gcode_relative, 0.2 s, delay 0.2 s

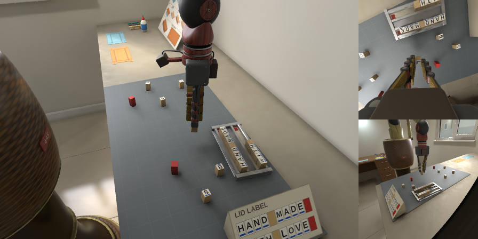R 568 36 134, -2 -5 -100, -22 -97 5, 17. Camera 443 -407 522, 14 75 -65, 98 -20 -2

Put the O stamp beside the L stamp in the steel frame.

G91 G1 X33.8 Y-4.2 Z-0.2 A-0.7 B0.1 C-15.7 S13.5
